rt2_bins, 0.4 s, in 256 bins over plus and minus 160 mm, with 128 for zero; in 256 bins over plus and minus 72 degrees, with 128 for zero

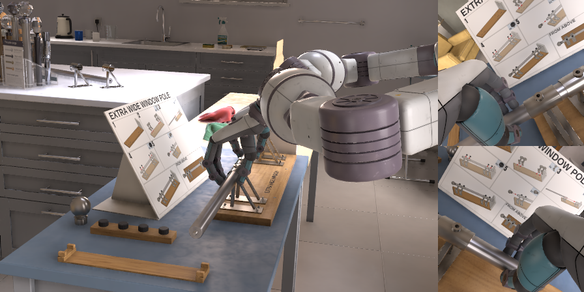R 690 -122 115, 0 0 -100, 100 0 0, 22, tips 21 36 153, 34 78 154, 9 78 154. L 688 121 116, -1 0 -100, -100 0 1, 27, tips 21 -34 152, 34 -81 154, 9 -81 155. Base. Camera 423 1382 533, 22 -94 -26, -97 -24 3

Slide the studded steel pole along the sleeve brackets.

0 128 116 128 128 128 128 240 128 128 128 128 128 128 128 128 128 128 135 159 128 128 128 178 128 130 128 128 126 128 128 125 128 128 128 128
